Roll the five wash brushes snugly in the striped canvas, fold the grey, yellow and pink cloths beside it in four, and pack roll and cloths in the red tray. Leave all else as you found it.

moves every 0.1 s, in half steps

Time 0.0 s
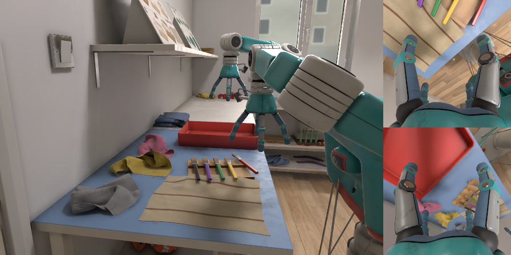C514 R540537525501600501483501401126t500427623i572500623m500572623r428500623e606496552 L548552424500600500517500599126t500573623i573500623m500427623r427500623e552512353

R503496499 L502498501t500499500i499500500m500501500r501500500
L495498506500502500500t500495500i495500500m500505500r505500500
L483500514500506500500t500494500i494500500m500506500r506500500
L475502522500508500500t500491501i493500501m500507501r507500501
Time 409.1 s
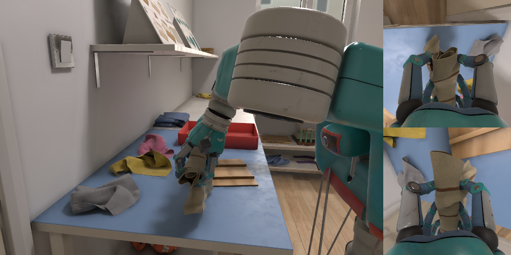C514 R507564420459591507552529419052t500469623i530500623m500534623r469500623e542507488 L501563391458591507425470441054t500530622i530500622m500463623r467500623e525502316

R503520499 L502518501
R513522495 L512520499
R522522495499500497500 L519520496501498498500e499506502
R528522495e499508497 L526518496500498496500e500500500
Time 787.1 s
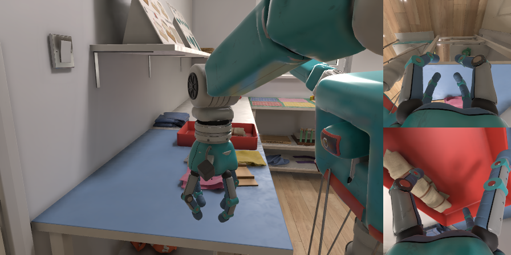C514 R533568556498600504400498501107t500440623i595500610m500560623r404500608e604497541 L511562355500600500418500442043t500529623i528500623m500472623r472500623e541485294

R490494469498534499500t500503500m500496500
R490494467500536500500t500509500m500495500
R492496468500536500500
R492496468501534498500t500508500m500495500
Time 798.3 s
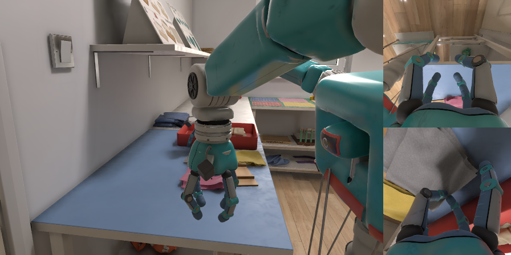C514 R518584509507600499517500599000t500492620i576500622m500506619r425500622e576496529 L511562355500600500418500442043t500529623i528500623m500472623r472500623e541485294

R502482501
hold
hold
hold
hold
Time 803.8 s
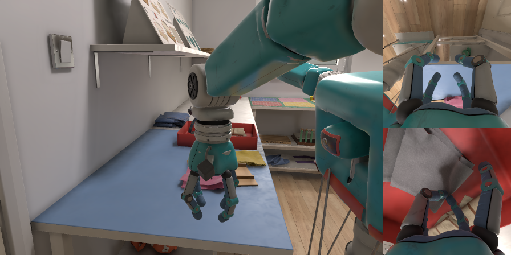C514 R519584557500600500517500598000t500492620i575500622m500506619r425500622e584503536 L511562355500600500418500442043t500529623i528500623m500472623r472500623e541485294

R506506520
R504506519
R504504519
R504504519
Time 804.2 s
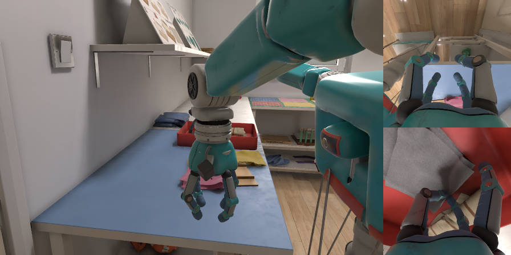C514 R520585561500600500517500598000t500492620i575500622m500506619r425500622e583505537 L511562355500600500418500442043t500529623i528500623m500472623r472500623e541485294

R504504519
R504506519
R505504518
R506502511
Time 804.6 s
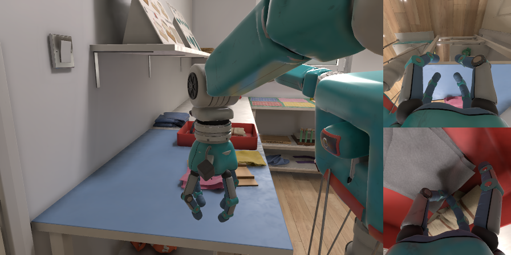C514 R520587565500600500517500599000t500492620i575500622m500506619r425500622e583507537 L511562355500600500418500442043t500529623i528500623m500472623r472500623e541485294

R503498503
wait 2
R500500500
R499504502i501500500
Rt500510494i506500498m500485490r495500497
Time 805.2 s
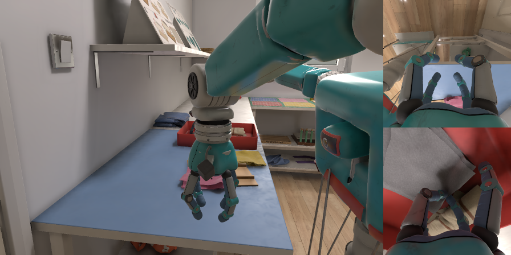C514 R520587565500600500517500599000t500492620i575500622m500506619r425500622e582508537 L511562355500600500418500442043t500529623i528500623m500472623r472500623e541485294

Rt500499500i515500492m500499500r488500494
R501498498t500491503i515500491m500510504r480500487
R502498496t500489503i516500489m500513504r484500489
R502498496t500488503m500515504
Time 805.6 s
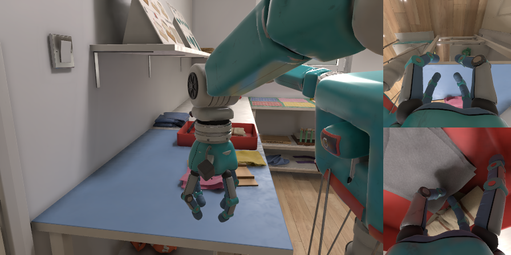C514 R520588565500600500517500599013t500486622i590500614m500512621r408500612e582508537 L511562355500600500418500442043t500529623i528500623m500472623r472500623e541485294

R502496496t500495501m500508502
Rt500497500m500505500r497500497
R501496498m500502500r497500497
Rm500501500r497500497
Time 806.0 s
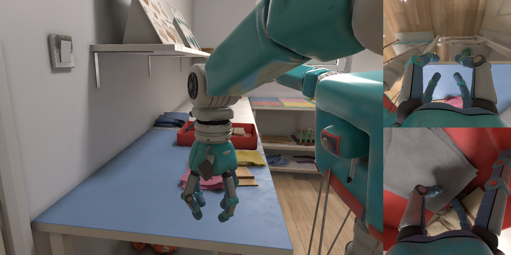C514 R520588564500600500517500598027t500480623i596500609m500520623r406500611e582508537 L511562355500600500418500442043t500529623i528500623m500472623r472500623e541485294

hold
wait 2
R503488499
R503478499
R502472501
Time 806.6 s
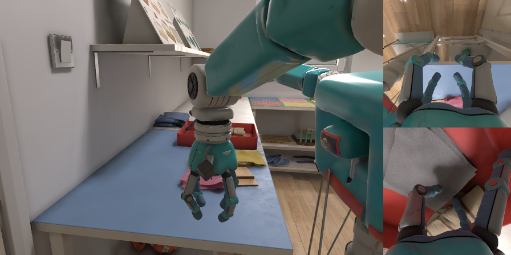C514 R520586564500600500517500598028t500479623i596500609m500521623r407500611e583507537 L511562355500600500418500442043t500529623i528500623m500472623r472500623e541485294

R500474500
R500474500
R503476499
R503482499
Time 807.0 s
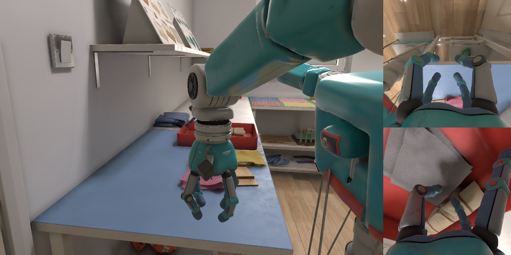C514 R520581564500600500517500599028t500479623i596500609m500521623r407500611e584505537 L511562355500600500418500442043t500529623i528500623m500472623r472500623e541485294

hold
hold
hold
R508474488t500501500r498500498e509480500
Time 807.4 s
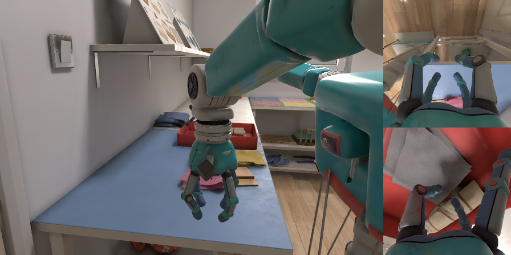C514 R520580564500600500517500599028t500479623i596500609m500521623r407500611e584505537 L511562355500600500418500442043t500529623i528500623m500472623r472500623e541485294

R514450473498498499500m500499500r497500497e522466501
R520442461499496497500t500504499i499500500m500494498r498500498
R526456452t500501500i500500499m500499500r497500497
R528464447501496498500t500504499i499500500m500495498r497500498
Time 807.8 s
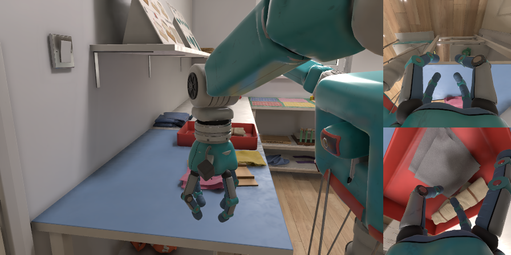C514 R524570555501600500515500599023t500482623i595500609m500518622r407500612e591498538 L511562355500600500418500442043t500529623i528500623m500472623r472500623e541485294

R530470441498496499500t500499500i502500499m500501500
R531476439498496499500t500500501i501500500m500501501r497500497
R531482439499498497500t500499501i501500500m500502501r498500498
R531484439499498497500t500504499i498500502m500496499r500500499
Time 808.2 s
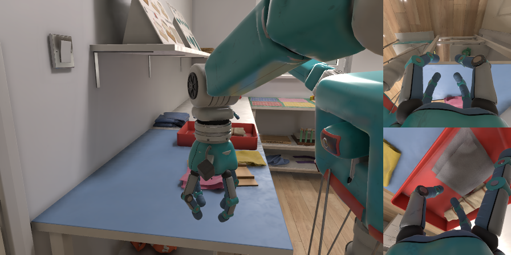C514 R531566543503600499513500599023t500482623i597500608m500518623r404500609e600495539 L511562355500600500418500442043t500529623i528500623m500472623r472500623e541485294

R531488439499496497500t500501500i499500500m500500501r499500499
R532492438m500499500
R532494438499498497500t500499500i501500499
R532498438499498497500
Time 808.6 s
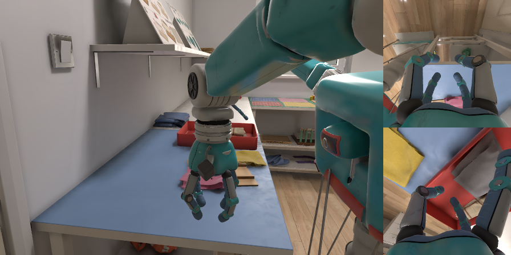C514 R538564529504600499511500599021t500483623i596500608m500517623r404500608e606495540 L511562355500600500418500442043t500529623i528500623m500472623r472500623e541485294

R531500439499496497500
R531502439t500504499i498500502m500494498r502500502e509496500
R532506438498496499500t500501500i500500501m500499500r500500501e507494499
R531512439499496497500t500504498i499500501m500493497r501500501
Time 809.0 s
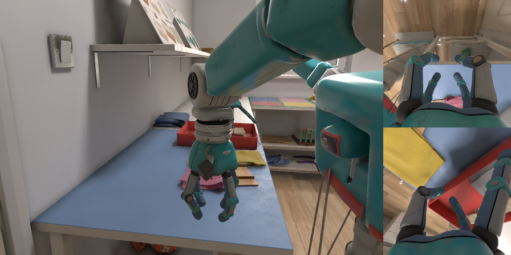C514 R544566516505600499508501600016t500485622i596500609m500514622r404500609e608494541 L511562355500600500418500442043t500529623i528500623m500472623r472500623e541485294

R530518441t500498501i500500499m500502501r500500499
R530524443499498497500t500502499i499500500m500496498r501500500
R528530447498496499500t500499502i501500499m500502502r498500498
R521542457498496499500t500503499m500495498r498500498
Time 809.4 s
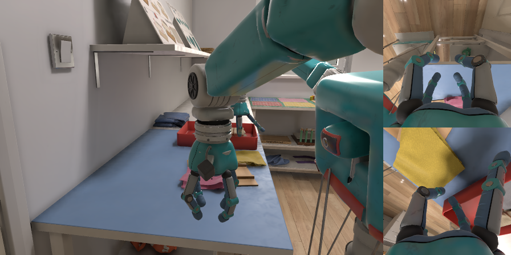C514 R550572505507600499506501600014t500486623i593500611m500513622r407500612e607494540 L511562355500600500418500442043t500529623i528500623m500472623r472500623e541485294

R516550470499498497500t500509495i500500499m500487493r499500500
R509534484t500500501i503500497m500502501r498500498
Rt500497502r497500497
hold
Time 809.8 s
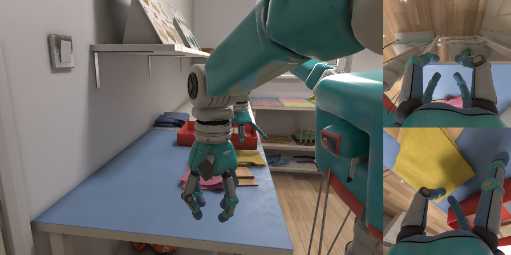C514 R552578502508600498505501600012t500487623i592500612m500512622r406500610e603495540 L511562355500600500418500442043t500529623i528500623m500472623r472500623e541485294

Rr497500498
Ri502500498
hold
R503504499
R502516501i505500496
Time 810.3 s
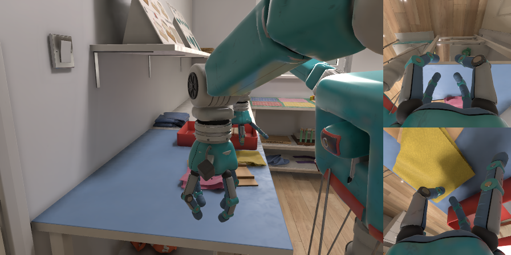C514 R552579502508600498505501600016t500485623i591500613m500514623r403500608e603495540 L511562355500600500418500442043t500529623i528500623m500472623r472500623e541485294

R504526502
R504530502
R504530502
R504530502
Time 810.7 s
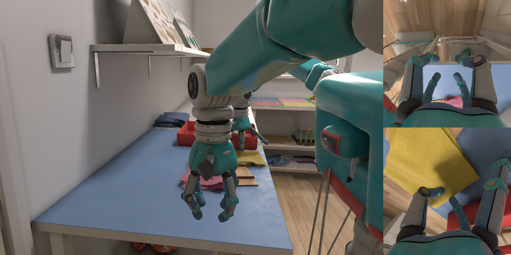C514 R552585502508600498505501600016t500485623i595500609m500514623r403500608e600496540 L511562355500600500418500442043t500529623i528500623m500472623r472500623e541485294

R504524502
R502516501
R500510500
R500506500
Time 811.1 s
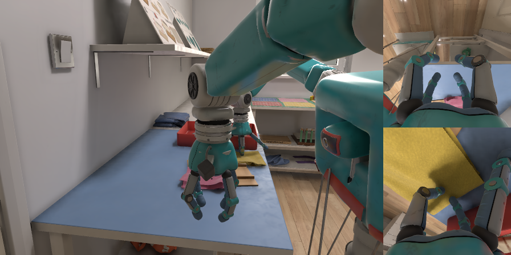C514 R553590502508600498505501600016t500485623i596500609m500514623r403500608e598498540 L511562355500600500418500442043t500529623i528500623m500472623r472500623e541485294

R501502498
R501500494
R499500488m500501501
R497500488
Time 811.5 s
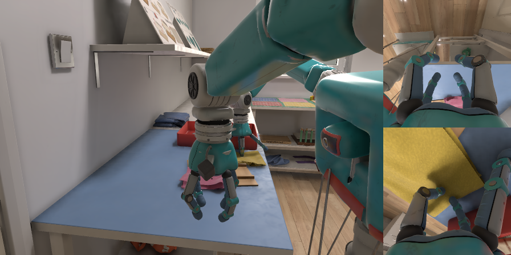C514 R552590501508600498505501600015t500486623i596500609m500514623r403500608e597498540 L511562355500600500418500442043t500529623i528500623m500472623r472500623e541485294

R497498488
R499500488t500498501
R500496489
R501490494
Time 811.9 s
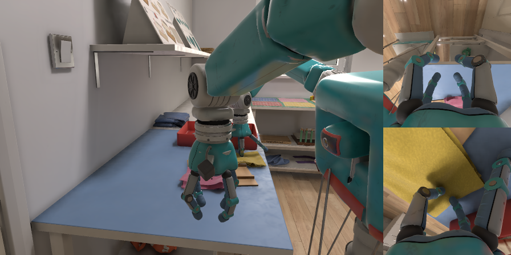C514 R552590499508600499505501600016t500486623i596500609m500515623r403500608e595497539 L511562355500600500418500442043t500529623i528500623m500472623r472500623e541485294

R502486501t500494501m500505501
R502482505t500496500m500504500
R504484511t500494500m500507500
R504488515
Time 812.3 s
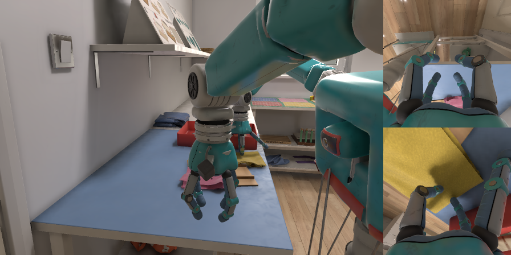C514 R552587500508600498505501600025t500481624i596500609m500519624r403500608e597497539 L511562355500600500418500442043t500529623i528500623m500472623r472500623e541485294

R504494515
hold
hold
hold
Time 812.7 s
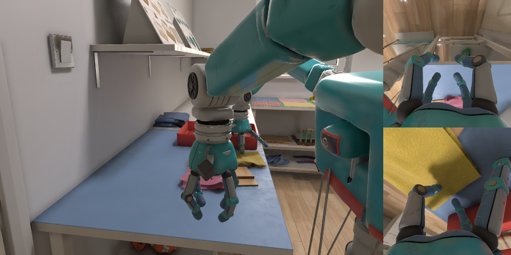C514 R552587502508600498505501600031t500478624i596500609m500522624r403500608e599497540 L511562355500600500418500442043t500529623i528500623m500472623r472500623e541485294

R503502503
R504508506501498503500
R503510508
R501510507
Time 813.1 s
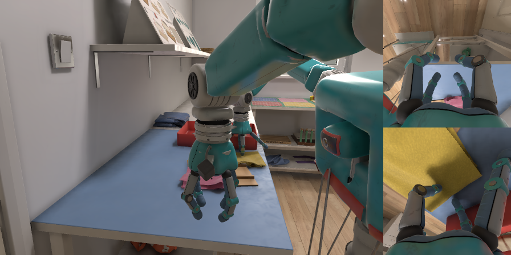C514 R553589503507600499504501600031t500478624i596500609m500522624r403500608e600498540 L511562355500600500418500442043t500529623i528500623m500472623r472500623e541485294

R500508504
R502506501
R503504499
hold
R502502501t500499500
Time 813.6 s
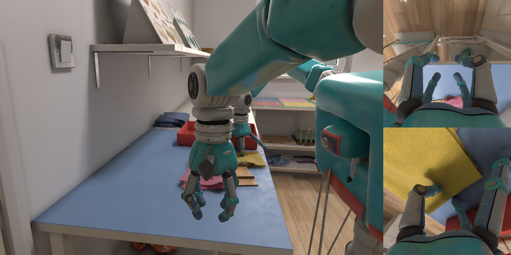C514 R552590503507600499504501600031t500478623i596500609m500522624r403500608e599498540 L511562355500600500418500442043t500529623i528500623m500472623r472500623e541485294

Rt500501499m500497499
Rt500501500m500498500
Rt500503500m500497499
Rt500505499i499500500m500492497r501500501
Rt500502501i501500499m500498500r501500500
Rt500505498i499500500m500491497r502500501
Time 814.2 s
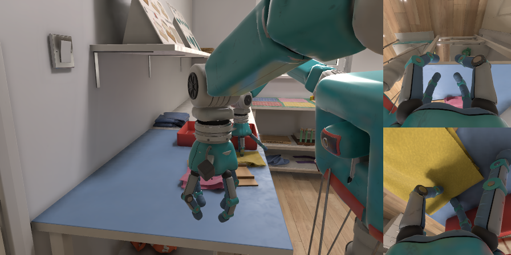C514 R553590503507600499504501600021t500482622i594500610m500517622r404500609e599498540 L511562355500600500418500442043t500529623i528500623m500472623r472500623e541485294

Rt500501501i502500498m500500501r500500499
Rt500506497i501500499m500491496r500500501
Rt500512494i499500500m500484491r501500501
Rt500514493i497500503m500481489r504500503
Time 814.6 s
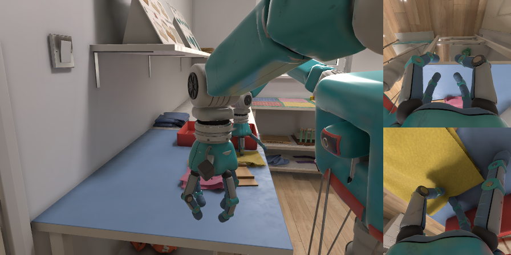C514 R553591503507600499504501600009t500488620i592500612m500510619r405500609e599498540 L511562355500600500418500442043t500529623i528500623m500472623r472500623e541485294

Rt500508496i495500504m500489494r505500504
Rt500501500i496500503m500498500r505500504
Rt500503499i496500503m500496498r505500504
Rt500503499m500496499r506500504
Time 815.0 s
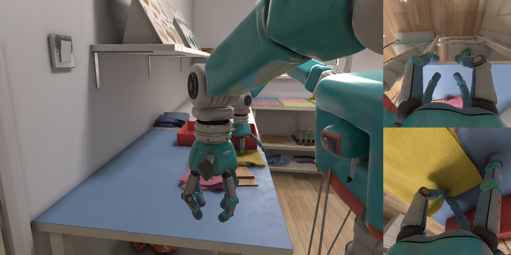C514 R553591503507600499504501600001t500491619i587500616m500505617r410500614e599498540 L511562355500600500418500442043t500529623i528500623m500472623r472500623e541485294

Rt500508496m500490494r506500504
Rm500490495r506500504
Rt500513492m500484489r506500503
Rt500513492m500483488r506500503
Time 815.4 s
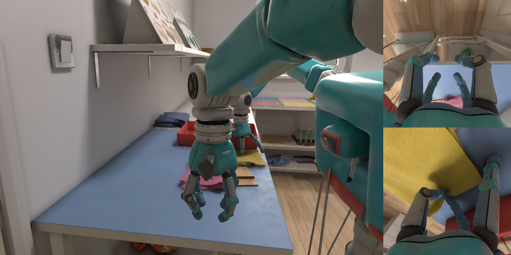C514 R553591503507600499504501600000t500491620i586500617m500505618r417500618e599498540 L511562355500600500418500442043t500529623i528500623m500472623r472500623e541485294

Rt500515490i499500500m500481486r506500503
hold
Rm500480485r503500502
Rt500515490i496500502r503500502
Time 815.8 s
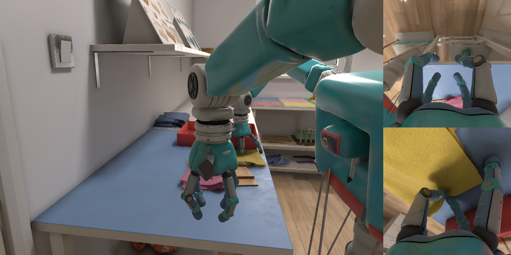C514 R553591503507600499504501600000t500492620i584500618m500505618r423500621e599498540 L511562355500600500418500442043t500529623i528500623m500472623r472500623e541485294

R502500501i494500503
hold
Ri495500503
Ri495500502
hold
Ri497500501
Ri498500501
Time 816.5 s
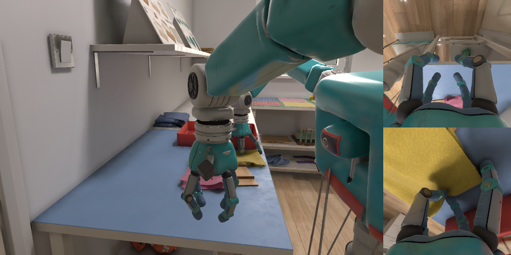C514 R553591503507600499504501600000t500492620i577500621m500505618r425500622e599498540 L511562355500600500418500442043t500529623i528500623m500472623r472500623e541485294

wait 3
R500494500501502498500
R500488500500502496500
R500484500
R500482500
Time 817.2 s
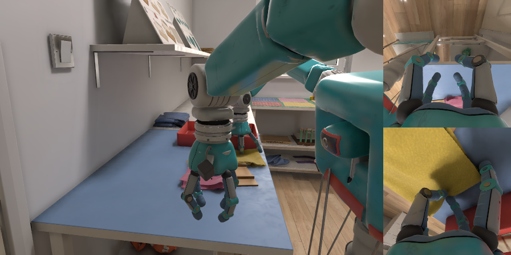C514 R552589503509600499505501600000t500492620i576500622m500505618r425500622e599498540 L511562355500600500418500442043t500529623i528500623m500472623r472500623e541485294

R500480500
R499482502
R499482502
R499482502
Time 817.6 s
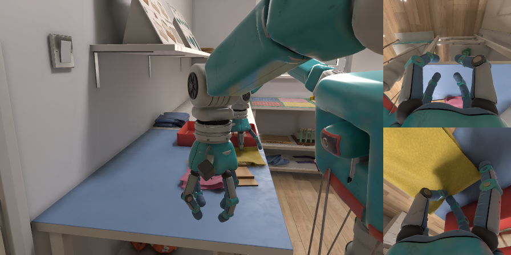C514 R552586504508600499505501600000t500492620i576500622m500505618r425500622e601497540 L511562355500600500418500442043t500529623i528500623m500472623r472500623e541485294

R502482501
R502484501
R500488500
hold
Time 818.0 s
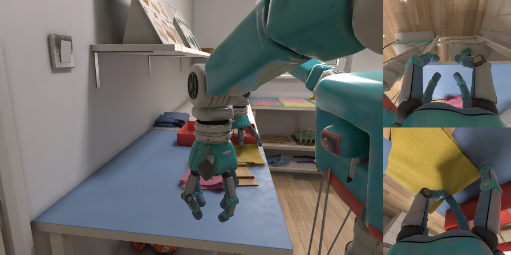C514 R552583504509600499505501600000t500492620i576500622m500505618r425500622e602497541 L511562355500600500418500442043t500529623i528500623m500472623r472500623e541485294

hold
hold
R500488504501500503500
R498480510
R499476513501498503500
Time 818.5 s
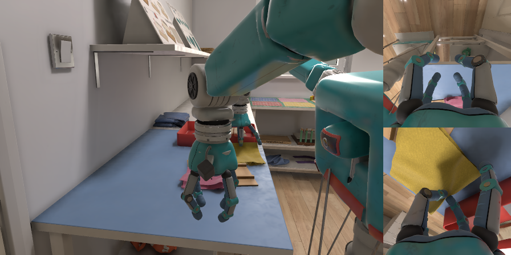C514 R551581505507600499505501600000t500492620i576500622m500505618r425500622e604497541 L511562355500600500418500442043t500529623i528500623m500472623r472500623e541485294

R499478513499498502500
R496478514499498502500
R495478517
R495480517501500503500
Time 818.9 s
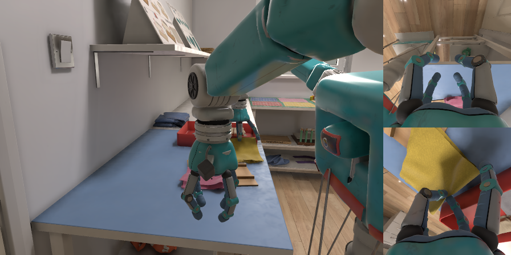C514 R550577508506600499504501600000t500492620i576500622m500505618r425500622e607497541 L511562355500600500418500442043t500529623i528500623m500472623r472500623e541485294

R496482518
R496484520501498503500
R495486522
R497488523
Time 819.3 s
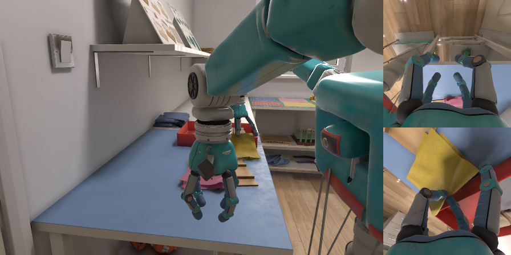C514 R549574512505600499503501600000t500492620i576500622m500505618r425500622e609497542 L511562355500600500418500442043t500529623i528500623m500472623r472500623e541485294

R497488523501500503500
R497490523501498503500
R497492523
R498494525
